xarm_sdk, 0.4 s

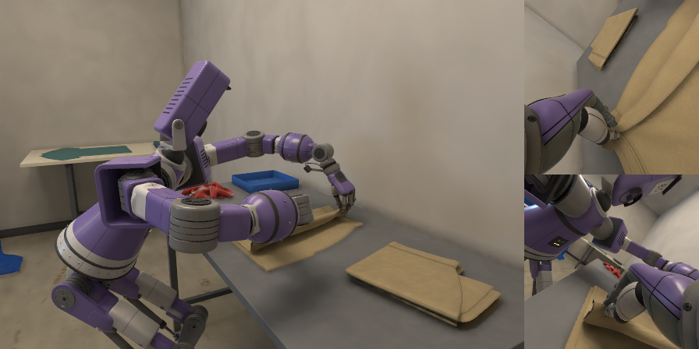R 397 -77 879, -26 43 -87, -44 74 50, 0, tips 13 36 124, 22 48 125, 3 49 126, -12 47 122. L 692 213 858, 13 27 -96, -58 80 14, 0, tips 17 -40 125, 21 -56 126, 5 -53 125, -13 -47 121. Base. Camera 464 -1054 1273, -6 97 -22, 100 6 -1
right.set_servo_cartesian([396.7, -77.3, 879.2, 149.9, 0.1, -149.1])
right.set_gripper_position(0)
right.move_thumb(13.4, 35.9, 124.4)
right.move_index(21.7, 48.1, 125.0)
right.move_middle(2.8, 48.6, 125.5)
right.move_ring(-12.5, 46.5, 122.0)
left.set_servo_cartesian([692.1, 213.1, 857.7, 171.5, 15.0, -146.2])
left.set_gripper_position(0)
left.move_thumb(16.5, -39.7, 124.8)
left.move_index(20.7, -56.0, 126.0)
left.move_middle(5.1, -52.6, 125.4)
left.move_ring(-12.6, -47.1, 121.4)
base.move(0.0, 0.0, 0.0)

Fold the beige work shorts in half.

right.set_servo_cartesian([395.3, -75.3, 879.3, 150.0, 0.0, -149.1])
right.move_thumb(20.6, 77.6, 101.5)
right.move_index(17.3, 23.7, 111.5)
right.move_middle(5.3, 36.3, 117.9)
right.move_ring(-12.5, 47.3, 122.0)
left.set_servo_cartesian([691.5, 215.8, 858.1, 171.5, 15.1, -146.2])
left.move_thumb(21.5, -81.9, 99.9)
left.move_index(19.5, -30.2, 113.5)
left.move_middle(5.2, -39.2, 118.1)
left.move_ring(-12.6, -47.0, 121.4)
base.move(0.5, -0.9, 0.0)
